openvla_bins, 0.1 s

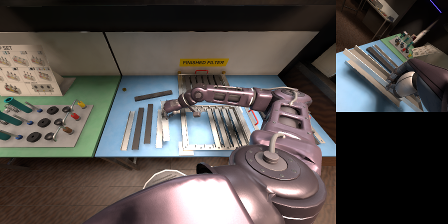R 0 25 565, -17 56 81, -98 -5 -17, 0, tips 12 36 103, 20 44 105, 5 44 105, -9 35 48, -18 34 43. Base. Head -20 56. Camera 575, 0 -56 -83

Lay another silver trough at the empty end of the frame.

147 129 127 128 126 129 0 128 128 128 128 128 128 128 128 128 128 128 128 128 128 128 128 128 128 128 128
